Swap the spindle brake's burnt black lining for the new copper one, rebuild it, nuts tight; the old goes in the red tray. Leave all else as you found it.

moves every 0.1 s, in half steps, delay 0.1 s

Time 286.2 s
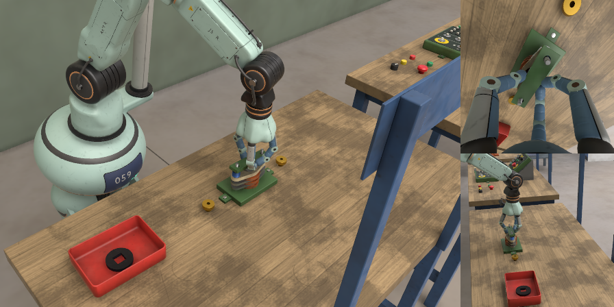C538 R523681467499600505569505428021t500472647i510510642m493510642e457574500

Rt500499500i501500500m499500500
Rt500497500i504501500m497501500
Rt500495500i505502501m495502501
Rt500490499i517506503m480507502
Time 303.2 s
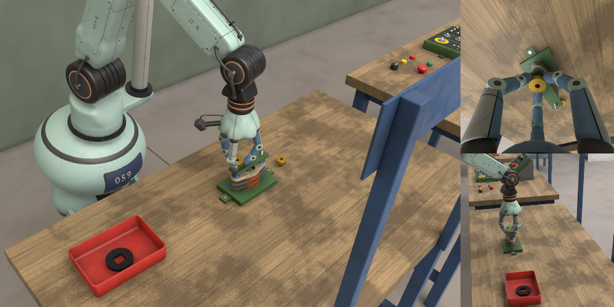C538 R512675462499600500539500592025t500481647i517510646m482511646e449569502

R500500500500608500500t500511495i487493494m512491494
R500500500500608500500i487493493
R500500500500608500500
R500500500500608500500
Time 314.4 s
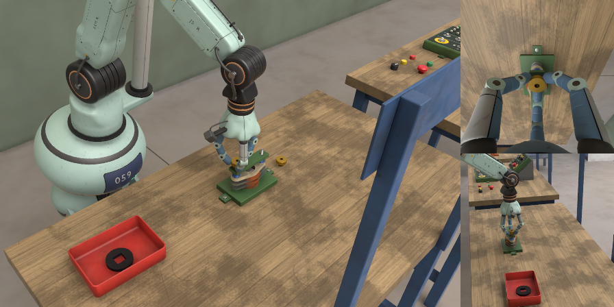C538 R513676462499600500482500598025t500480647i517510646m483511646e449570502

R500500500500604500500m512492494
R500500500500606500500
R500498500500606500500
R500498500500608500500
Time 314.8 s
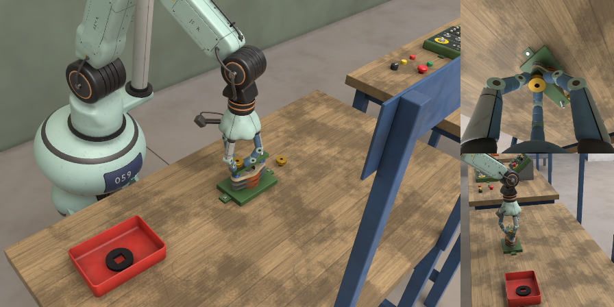C538 R513676462499600500556501583024t500480647i518509646m483511646e449570502

R500500500501608498500i487494494m511491494
R500500500501608498500
R500498500500608500500
R500498500500608500500
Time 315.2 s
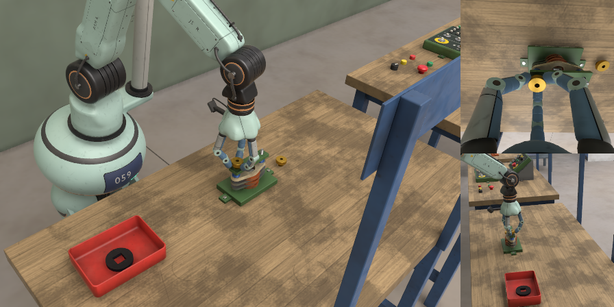C538 R513676462500600500599500516024t500480647i518509646m483511646e449570502

R500500500500608500500
R500500500500610500500
R500498500500608500500
R499498502501606498500i486495493m511490494
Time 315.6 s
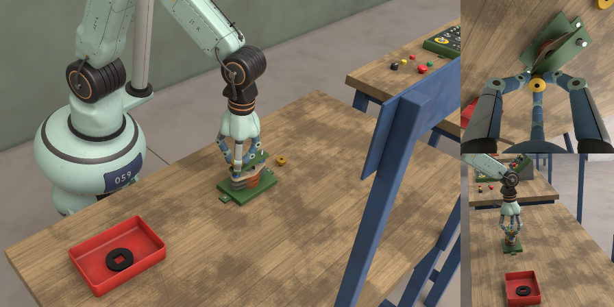C538 R513676462499600499579500438024t500480647i518509646m483511646e449570502

R499500502501608498500
R500500500500608500500
R500498500500608500500
R500498500500608500500
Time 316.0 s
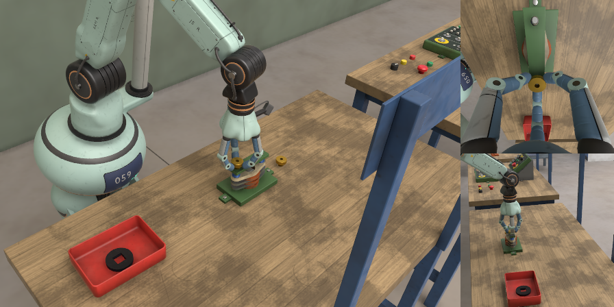C538 R513676462500600500510500401024t500480646i517510646m482510646e449570502

R499500502500610500500
R499500502500608500500
R499498502501606498500
R500498500501608498500
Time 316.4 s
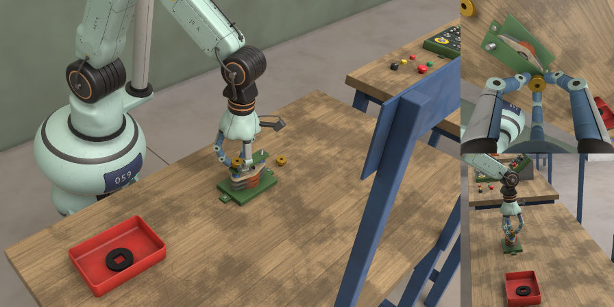C538 R513676462500600500434499425024t500480646i517510646m482510646e449570502

R500500500500608500500
R499500502500606500500t500508496i490495495m509493495
R499498502500606500500t500503499i497498499m503498499
R500498500500594500500t500499500i501501500m499501500
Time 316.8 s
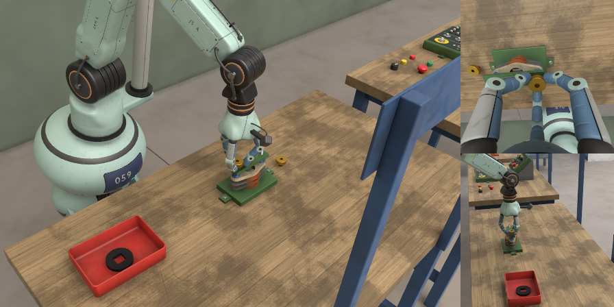C538 R513676462500600500400500497025t500480646i517510646m482510646e449570502

R500500500500516500500t500497500i502502500m497502500
R500500500500438500500t500496500i503502500m496501500
R500500500500400500500
R500500500500392500500i501501500
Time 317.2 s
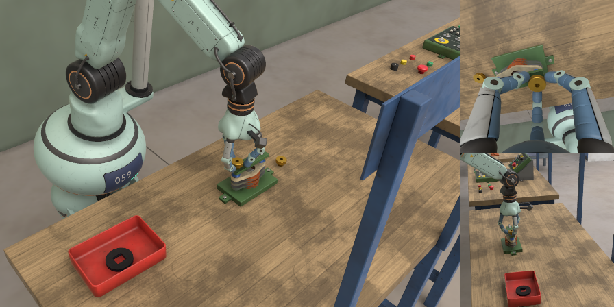C538 R513676462500600500400500492032t500476647i520512646m479512647e449569502

R500500500500392500500i501501500
R500500500500392500500
R500500500500394500500
R500500500500392500500
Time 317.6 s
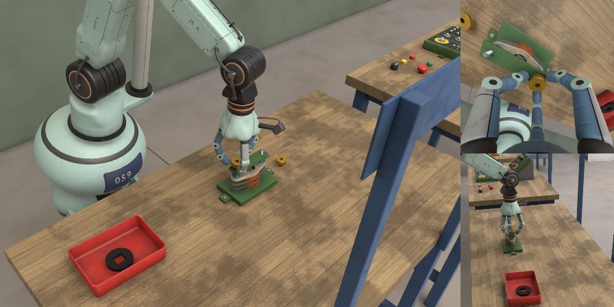C538 R513676462500600500438500421034t500475647i521513646m478512647e449570502

R500500500500392500500
R500500500498392499500
R500500500498392499500
R500500500500392500500
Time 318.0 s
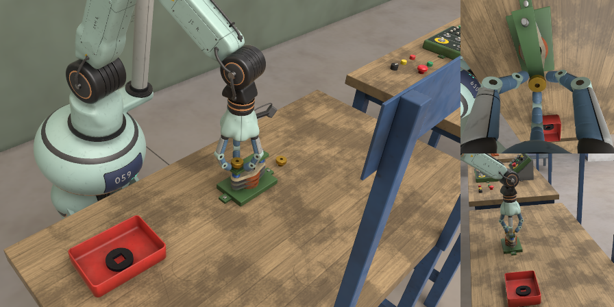C538 R513676462500600500515500401034t500475647i522513646m478512647e449569502

R500500500500394500500
R500500500499392502500
R500500500499392502500
R500500500500392500500
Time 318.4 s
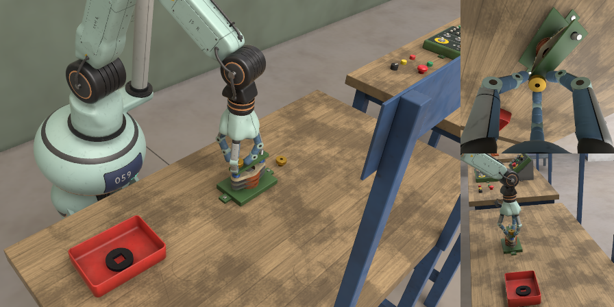C538 R513676462500600499583500444034t500475647i522513646m478512647e449569502

R500500500500394500500
R500500500500392500500
R500500500500394500500
R500500500500392500500
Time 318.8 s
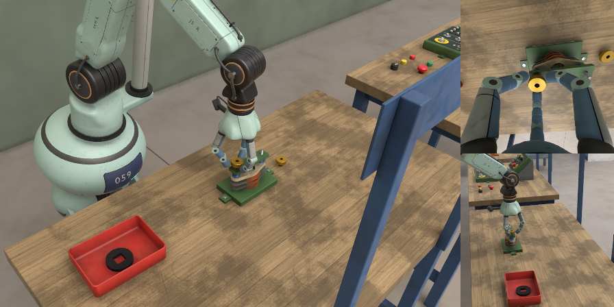C538 R513676462500600500598500521034t500475647i522513646m478512647e449570502

R500500500500390500500
R500500500500392500500
R500500500498392499500
R500500500498394499500t500506500i497498500m505498500
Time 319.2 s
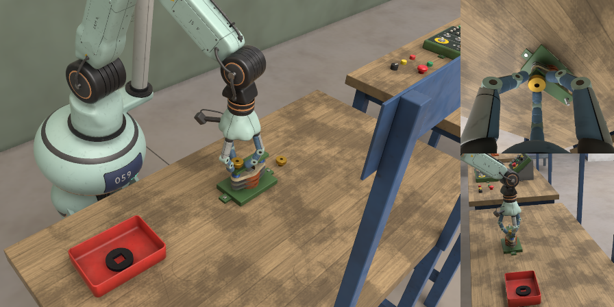C538 R513676462500600500551500586034t500475647i522513646m478512647e449570502

R500500500499392502500
R500500500499400502500i497498500m505498500
R502500501500438500500t500500499i496498500m501500499
R502500501500478500500i496498500m500500499
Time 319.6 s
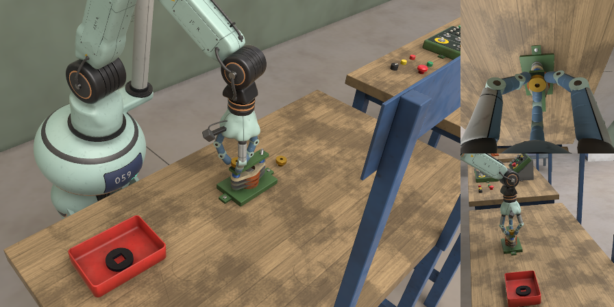C538 R513676462499600500479500598027t500479647i519511646m481511647e449570502

R500500500t500504498i498499499m503498498
Rt500509497i494496497m509495497
R500500500500508500500t500511497i492494496m511494496
R500500500500546500500i492494496m510494496
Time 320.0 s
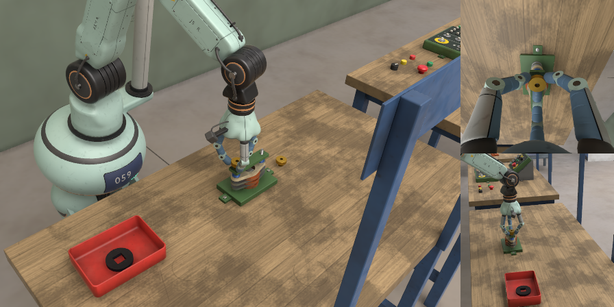C538 R513676462499600500476500597025t500480646i518511646m483510646e449570502

R500500500500586500500
R500500500500604500500i491495495m509493495
R500500500500608500500t500510496i489494495m510492495
R499500502501610498500t500511495i488494494m511491494
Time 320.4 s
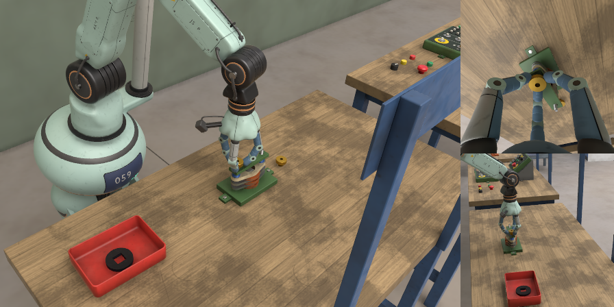C538 R513676462499600500538501593024t500480647i518510646m484511646e449570502

R499500502501608498500t500512494i487493493m512490493
R500500500500608500500t500512495
R500500500500608500500
R502500501500610500500
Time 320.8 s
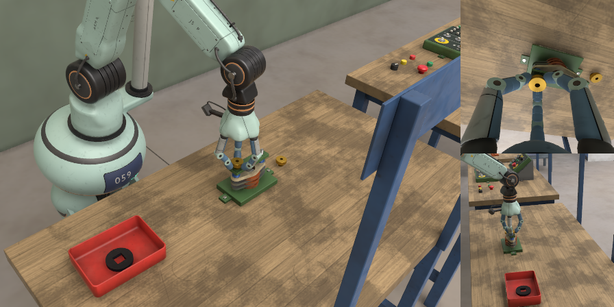C538 R513676462500600499593500536024t500480647i518510646m483510646e449570502

R502500501502608501500
R500500500501608498500
R500500500501610498500
R502500501500608500500
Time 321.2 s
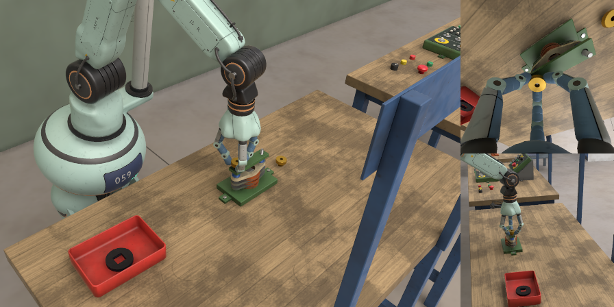C538 R513676462500600500590500457024t500480647i518510646m483510646e449570502

R502500501500608500500
R502500501500608500500
R500500500501608498500
R500500500501608498500
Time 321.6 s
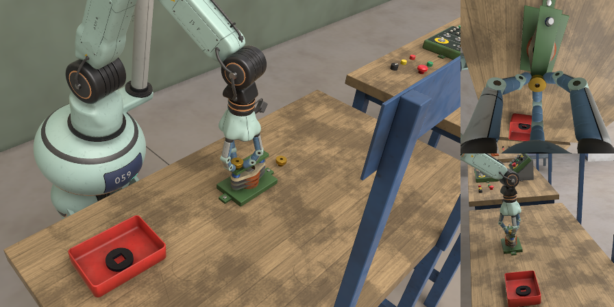C538 R513676462499600500530500405024t500480647i517510646m483510646e449570502

R502500501500608500500
R502500501500608500500
R500500500500608500500
R500500500500608500500
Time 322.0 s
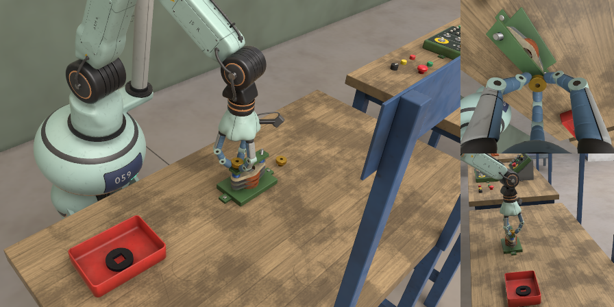C538 R513676462500600500451500413024t500481647i518510646m483510646e449570502

R500500500500608500500
R500500500500608500500
R500500500500608500500t500509497i490495496m509492495
R500500500500608500500t500503499i497498499m503497499
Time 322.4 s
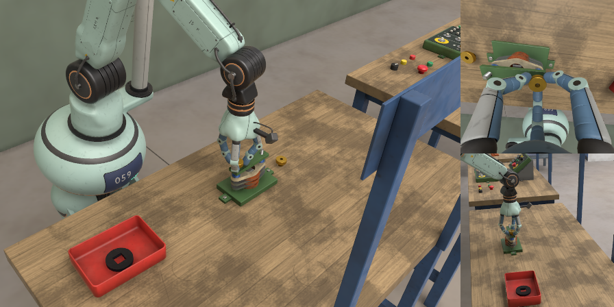C538 R513676462500600500403500476024t500481647i518510646m484511646e449570502

R500500500500600500500t500499500i501501500m499500500
R500500500499564502500t500497500i502502500m497501500
Rt500496500i503503500m495502500
R500500500500504500500
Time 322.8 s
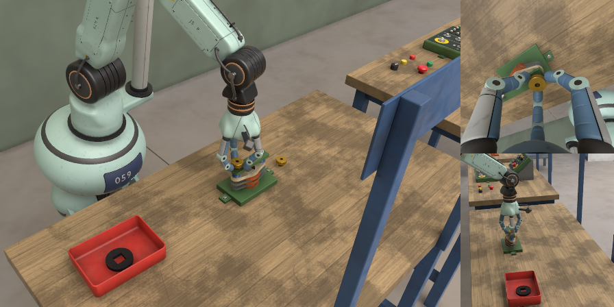C538 R513676462500600500406500534029t500478647i520511646m482512646e449570502

Rt500497500i501501500m498501500
R500498500t500498499m499500500
R500490500m499500500
R500480500i500501500
